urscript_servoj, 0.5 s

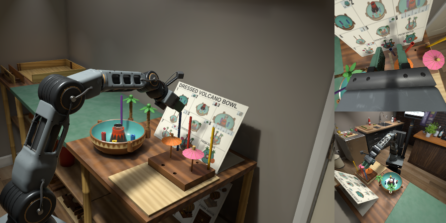R joints 11 18 83 -25 31 -147, 649 -155 253, 70 -36 -62, -46 -89 0, 32. Torso joints 406. Base. Camera -345 -635 668, 82 43 -37, 49 -87 6
servoj([0.1885, 0.3060, 1.4540, -0.4427, 0.5473, -2.5701])
rq_move(169)
set_torso([0.406])
set_base([0.000, 0.000, 0.0000])

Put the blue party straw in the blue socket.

servoj([0.1917, 0.3378, 1.4446, -0.4563, 0.5252, -2.5563])
rq_move(196)
set_base([0.000, 0.000, -0.0005])
